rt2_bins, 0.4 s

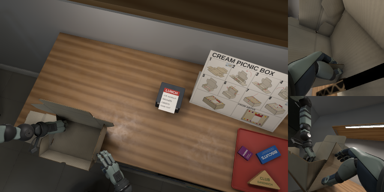R 450 -113 944, 36 83 -42, 52 19 83, 71, tips 12 -2 104, 18 81 106, 3 81 105, -10 82 102. L 542 134 876, 28 15 -95, -47 88 0, 0, tips 13 -32 104, 17 -41 104, 3 -41 103, -10 -41 101. Base. Camera 406 -318 1952, 35 11 -93, 30 -95 0

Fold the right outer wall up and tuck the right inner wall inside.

0 126 129 128 127 132 126 33 128 128 128 128 127 128 128 128 128 128 128 128 128 128 127 128 128 128 255 127 128 127 128 128 128 128 128 128 128 128 128 128 128 128
